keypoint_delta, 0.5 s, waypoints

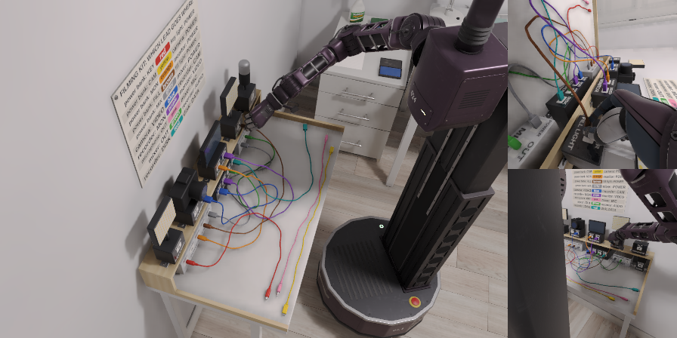R -25 1110 1072, -67 70 25, -36 0 -93, 0, tips 12 32 104, 13 50 105, 5 37 57, -8 34 51, -16 30 48. Base. Camera 2048, 0 78 62, 100 0 0

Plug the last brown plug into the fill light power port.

R494500502501500504499500496t505532482i506468481m500500500r500500500l499502500 B500500500
